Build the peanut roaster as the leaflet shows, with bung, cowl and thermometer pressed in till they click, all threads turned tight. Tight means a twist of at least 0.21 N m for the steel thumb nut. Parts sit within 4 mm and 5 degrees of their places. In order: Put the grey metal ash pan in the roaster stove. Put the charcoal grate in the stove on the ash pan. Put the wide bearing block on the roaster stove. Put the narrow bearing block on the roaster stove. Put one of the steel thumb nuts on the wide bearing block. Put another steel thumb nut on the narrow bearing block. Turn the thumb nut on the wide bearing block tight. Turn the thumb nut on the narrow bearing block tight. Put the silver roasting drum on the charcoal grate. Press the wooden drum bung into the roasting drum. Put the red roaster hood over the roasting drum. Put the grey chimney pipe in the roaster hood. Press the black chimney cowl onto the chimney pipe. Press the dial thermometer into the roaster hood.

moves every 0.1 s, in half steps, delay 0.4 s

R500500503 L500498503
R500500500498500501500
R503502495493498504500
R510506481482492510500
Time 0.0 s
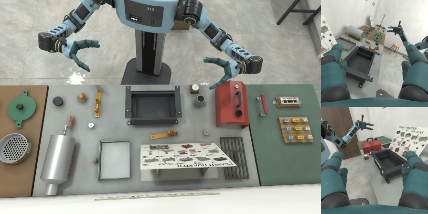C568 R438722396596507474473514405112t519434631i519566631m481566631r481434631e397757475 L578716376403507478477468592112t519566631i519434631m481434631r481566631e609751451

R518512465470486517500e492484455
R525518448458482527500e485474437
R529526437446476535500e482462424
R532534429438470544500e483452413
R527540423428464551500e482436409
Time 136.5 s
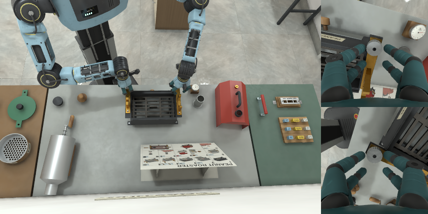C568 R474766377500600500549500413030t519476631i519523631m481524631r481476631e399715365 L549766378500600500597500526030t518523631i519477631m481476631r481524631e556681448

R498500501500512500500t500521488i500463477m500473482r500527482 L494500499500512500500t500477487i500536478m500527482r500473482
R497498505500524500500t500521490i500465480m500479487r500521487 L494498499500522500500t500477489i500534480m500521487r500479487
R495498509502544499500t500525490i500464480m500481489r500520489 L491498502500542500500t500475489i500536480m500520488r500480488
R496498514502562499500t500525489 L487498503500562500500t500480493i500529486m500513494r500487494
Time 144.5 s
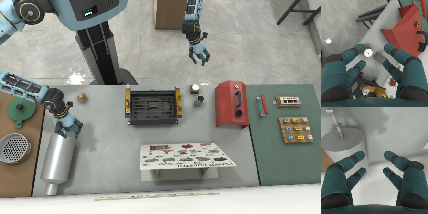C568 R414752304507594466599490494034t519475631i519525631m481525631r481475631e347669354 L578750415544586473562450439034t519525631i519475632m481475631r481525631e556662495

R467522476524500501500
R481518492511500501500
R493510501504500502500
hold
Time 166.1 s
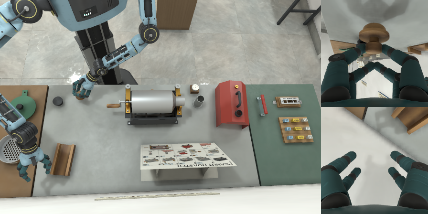C568 R388750265496580440583536543072t518455631i519543631m481543631r481457631e349668351 L408779372435564459554500416021t519517630i519480631m481495626r481505626e505713429

B500506496
R501498504 B499518490
B499531482
B498542476
B498551470
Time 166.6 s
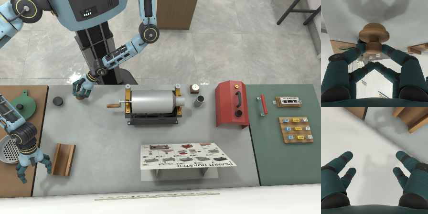C568 R388750265496580440583536543079t518452631i519547631m481547631r481453631e350668352 L408779372435564459554500416021t519517630i519480631m481495626r481505626e506713429

B498558466
B499563464
B499565463
B498564463
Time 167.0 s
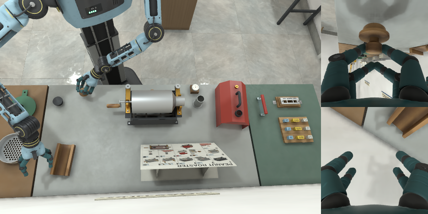C568 R389750276493580440585536538079t518452631i519547631m481547631r481453631e357668368 L415779382433564463549500413021t519517630i519480631m481495626r481505626e519713435

B498561464
B499555468
B499546473
B498535479
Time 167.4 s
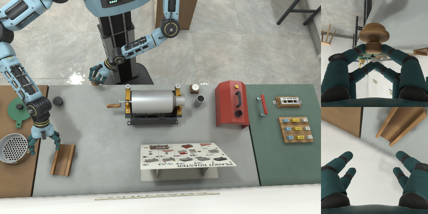C568 R393750298486580441589536528079t518452631i519547631m481547631r481453631e372668392 L431779399429564470539500408021t519517630i519480631m481495626r481505626e539713441

B499524486
B500511494
hold
hold
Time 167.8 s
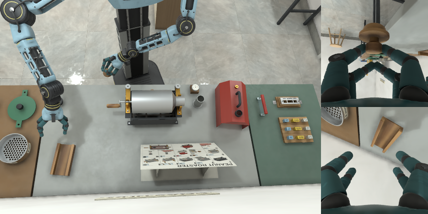C568 R399749315481580443591537520079t518452631i519547631m481547631r481453631e384669409 L446779413426564477530500405021t519517630i519480631m481495626r481505626e554713443

hold
hold
hold
hold
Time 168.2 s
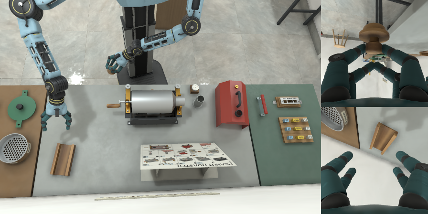C568 R400750318480580443591536519079t518452631i519547631m481547631r481453631e386668411 L448779415426564478529500404021t519517630i519480631m481495626r481505626e556713444

hold
Lt500474488i500543471
hold
hold
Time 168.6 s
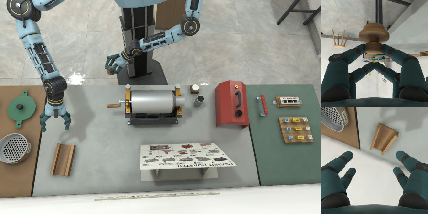C568 R400750318480580443591536519079t518452631i519547631m481547631r481453631e386668411 L448779415426564478529500404021t519517630i519480631m481495626r481505626e557713444

hold
L514494501504494499500
L527488498510486497500
L550476492520470496500
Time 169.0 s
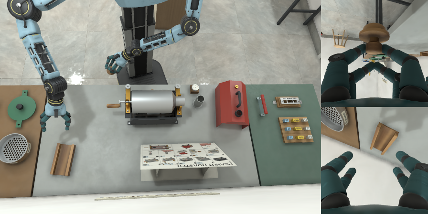C568 R399750317480580443591536519079t518452631i519547631m481547631r481453631e386668411 L448779415426564478529500404021t519518630i519480631m481495626r481505626e557713444

L574466486529454494500
L600458477538436492500
L619452472541424490500
L628452467541416490500
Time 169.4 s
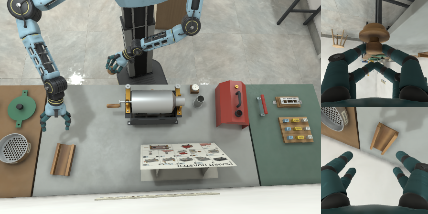C568 R399750318480580443591536519079t518452631i519547631m481547631r481453631e386668411 L452778414429566476536505407021t519518630i519480631m481495626r481505626e561714445

L630454463538410492500
L630458460534408498500
L632460459531406503500
L632460459526406510500
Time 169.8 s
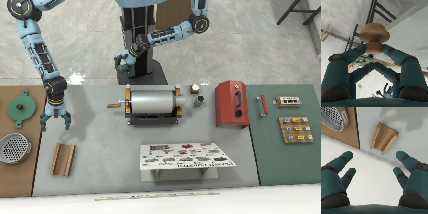C568 R399750318480580443591536519079t518452631i519547631m481547631r481453631e386668411 L469771410443575468567520428021t519518630i519480631m481495626r481505626e573716455

L635460459523406515500
L636462458519406520500
L638464456516406523500
L638464456513406525500
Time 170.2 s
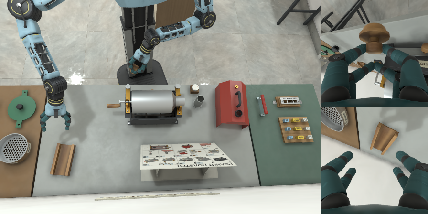C568 R399750318480580443591536519079t518452631i519547631m481547631r481453631e386668411 L492763402463584459593531480021t519518630i519481631m481495626r481505626e580717464

L639466458512406527500
L639466458509406529500
L639468458507408531500
L639470455505420532500
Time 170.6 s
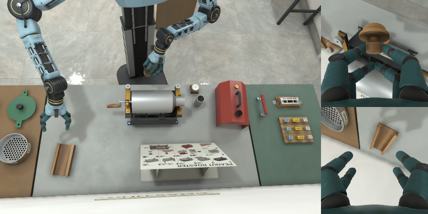C568 R399750318480580443591536519079t518452631i519547631m481547631r481453631e386668411 L516757395478585453584541536021t519518630i519481631m481495626r481505626e586717472

L641476454504434536500
L639486448503458541500
L633496442503478547500
L618514429503498554500
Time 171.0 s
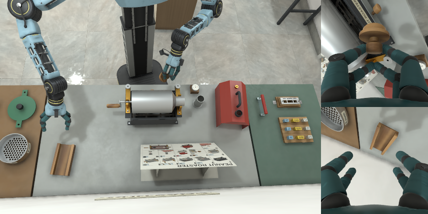C568 R399750318480580443591536519079t518452631i519547631m481547631r481453631e386668411 L541751387490586449543550575021t519518630i519481631m481495626r481505626e589716478

L597532420503508560500
L563548417504514561500
L533554421504516559500
L502548436503514547500
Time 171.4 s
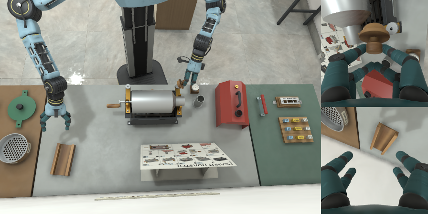C568 R399750318480580443591536519079t518452631i519547631m481547631r481453631e386668411 L564749377480584449510554584021t519518630i519481631m481495626r481505626e596712478

L484538456502510534500
L478524477502506519500
L481512492
L489504499
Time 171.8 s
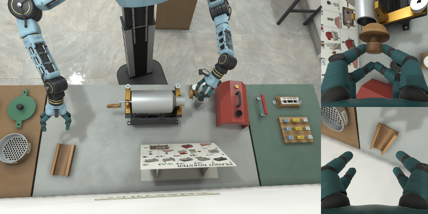C568 R400750317480580443591536519079t518452631i519547631m481547631r481453631e386668411 L574757362447572455498552585021t519518630i519481631m481495626r481505626e593710461

hold
hold
hold
L498498501498502501500
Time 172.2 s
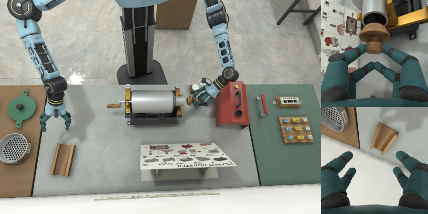C568 R399750318480580443591536519079t518452631i519547631m481547631r481453631e386668411 L571761358437565458494550586021t519518630i519481631m481495626r481505626e589709454

L496500501498502504500
L493500501499502506500
L491500502
L488498502
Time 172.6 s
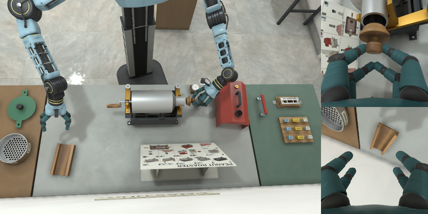C568 R399750317480580443591536519079t518452631i519547631m481547631r481453631e386668411 L570761357437565458495551586021t519518630i519481631m481495626r481505626e589709454

L488498505
L487498503
L488498502
L488500502
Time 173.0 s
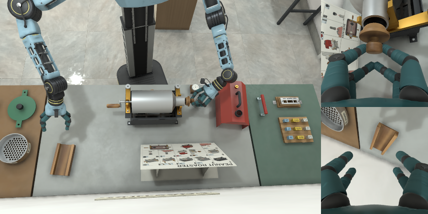C568 R399750318480580443591536519079t518452631i519547631m481547631r481453631e386668411 L569762357435564458494551586021t519518630i519481631m481495626r481505626e588709453

L490500503
L490498503
L487498503
L487498503
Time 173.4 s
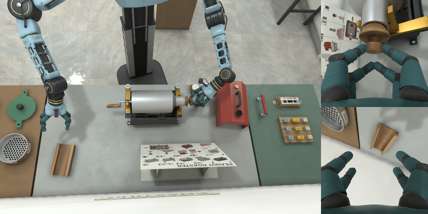C568 R399750318480580443591536519079t518452631i519547631m481547631r481453631e386668411 L566762357435564458494550586021t519518631i519481631m481495626r481505626e588710453

L487500503
L488498502
L487498503
L483498501
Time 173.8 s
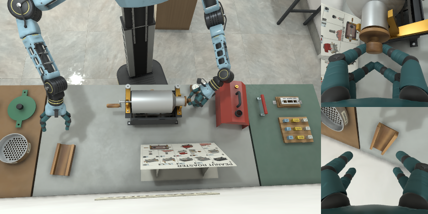C568 R399750318480580443591536519079t518452631i519547631m481547631r481453631e386668411 L564762357435564458494550586021t519518631i519481631m481495626r481505626e587710454

L478498502
L476498502
L473498502
L470498501t501471485i500542474
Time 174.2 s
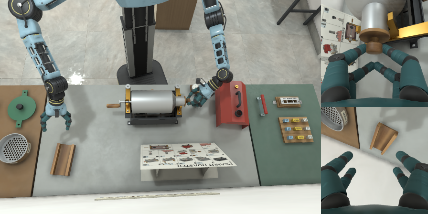C568 R400750317480580443591537519079t518452631i519547631m481547631r481453631e386668411 L564762357435564458494550586021t518518630i519481631m481495626r481505626e587711454

hold
L476498502
L480498501
L486498501
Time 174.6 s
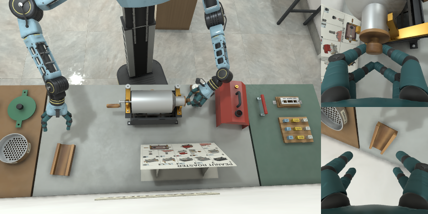C568 R401749318480580443591537519079t518452631i519547631m481547631r481453631e386668411 L563762357435564458494550586021t518518630i519481631m481495626r481505626e587711455

L490498500
L493498501
L497498503
L498498501
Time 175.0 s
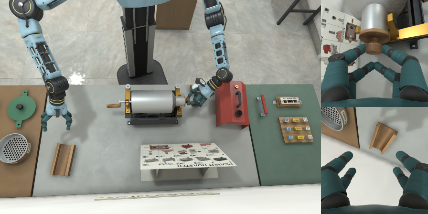C568 R400749318480580443591537519079t518452631i519547631m481547631r481453631e386668411 L563762357435563458494550586021t518518630i519480631m481495626r481505626e587711455

hold
hold
hold
L500498503
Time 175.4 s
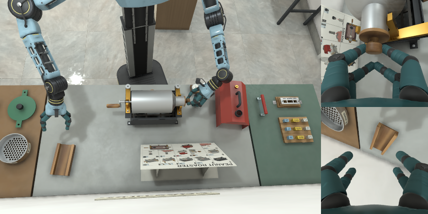C568 R399750318480580443591536519079t518452631i519547631m481547631r481453631e386668412 L563762357435563458494551586021t518518630i519480631m481495626r481505626e587711454

hold
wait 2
Lt500475488i500537479m500520487r500480487
Lt500489496i500517494m500509495r500491495
Lt500501500i500499500m500499500r500501500
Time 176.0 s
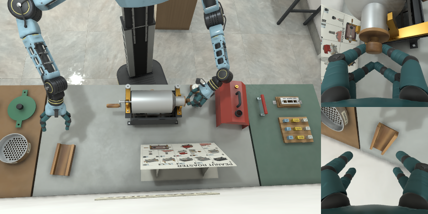C568 R399750318480580443591536519079t518452631i519547631m481547631r481453631e386668411 L564762357435564458494551586021t519518630i519480631m481495626r481505626e587711454

Lt500503500i500497500m500496500r500504500
Lt500505500i500496500m500494500r500506500
Lt500515500i500487499m500480503r500520503
Lt500515500i500486499m500478504r500523504
Lt500510500i500491499m500480504r500520504
Li500497500m500488502r500513502
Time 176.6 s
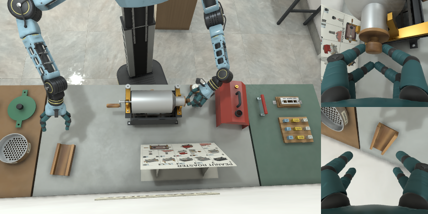C568 R399750318480580443591536519079t518452631i519547631m481547631r481453631e386668411 L564762357435564458494551586028t519521630i519477631m481491626r481508626e587711454

Lm500493501
Lt500500501r500503501
L504496505m500498501
L509490508
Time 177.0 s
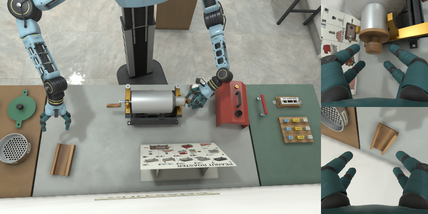C568 R399750318480580443591536519079t518452631i519547631m481547631r481453631e386668411 L564762357435564458494550586053t519534630i519465631m481470630r481530630e587711454

L521478516499502498500
L532468523498502494500
L546460527493504482500
L553456529489508468500
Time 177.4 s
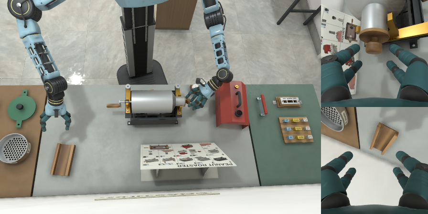C568 R399750318480580443591536519079t518452631i519547631m481547631r481453631e386668411 L564761357435564458494550586053t519534631i519466631m481466631r481533631e587711455

L560456526485516447500
L562460522483524429500
L566462518482532416500
L570464515487540412500
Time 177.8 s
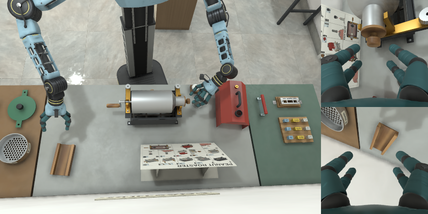C568 R399750318480580443591536519079t518452631i519547631m481547631r481453631e386668411 L571755361441568458501554584053t519534631i519466631m481466631r481533631e593710460

L575466513494546411500
L580468509503550412500
L583472507511554416500
L586474504519556417500
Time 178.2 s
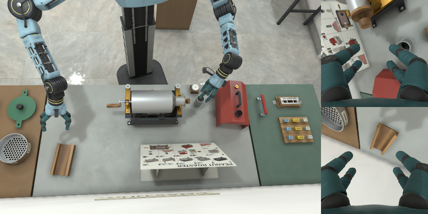C568 R399750318480580443591536519079t518452631i519547631m481547631r481453631e386668411 L583749364470586458542551575053t519534631i519466631m481466631r481533631e602704465

L587478501530556421500
L585482500539556424500
L581492498548554429500
L578504498555550434500
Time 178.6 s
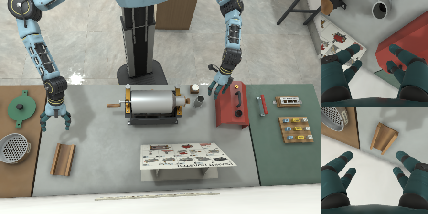C568 R399750318480580443591536519079t518452631i519547631m481547631r481453631e386668411 L598744366506594466582515555052t519534631i519466631m481466631r481533631e607696461

L568516498555542444500
L557526500548534455500
L540526501535522471500
L525522502520512483500
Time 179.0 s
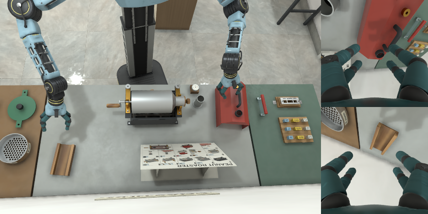C568 R399750318480580443591536519079t518452631i519547631m481547631r481453631e386668411 L614742366538591483591466522052t519534631i519466631m481466631r481533631e607690451

L513514503509506492500
hold
hold
hold
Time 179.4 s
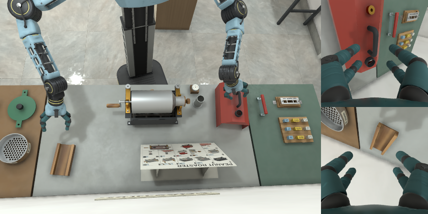C568 R399750317480580443591536519079t518452631i519547631m481547631r481453631e386668411 L622747365555583496583445497052t519534631i519466631m481466631r481533631e603689443

hold
hold
L500500503
L497500503
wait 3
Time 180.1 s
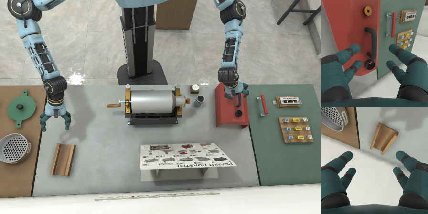C568 R399750318480580443591536519079t518452631i519547631m481547631r481453631e386668411 L623748365556583497582444495052t519534631i519466631m481466631r481533631e602689442

L511510501t500496500i500504500m500504500r500496500
L523524502500498500500t500495500i500505500m500505500r500495500
L533538502t500495500i500505500m500505500r500495500
L535544502498498501500t500494500i500505500m500505500r500495500
L531540500t500494500i500505500m500506500r500495500
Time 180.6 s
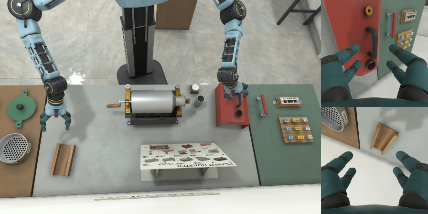C568 R399750318480580443591536519079t518452631i519547631m481547631r481453631e386668411 L622748365556583497582444495052t519534631i519466631m481466631r481533631e602689442

L523530502t500494500i500505500m500506500r500495500
L513516503t500494500i500505500m500506500r500494500
Lt500494500i500505500m500506500r500494500
Lt500494500i500505500m500506500r500494500
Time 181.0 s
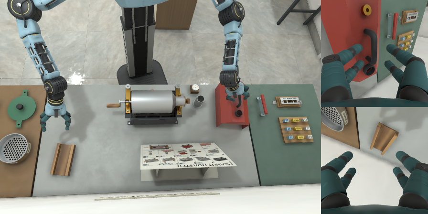C568 R399750318480580443591536519079t518452631i519547631m481547631r481453631e386668411 L628754365556583498583444496040t519528632i519471631m481472631r481528631e599690441

Lt500494500i500505500m500506500r500494500
Lt500494500i500505500m500506500r500494500
Lt500494500i500505500m500506500r500494500
Lt500494500i500505500m500506500r500494500
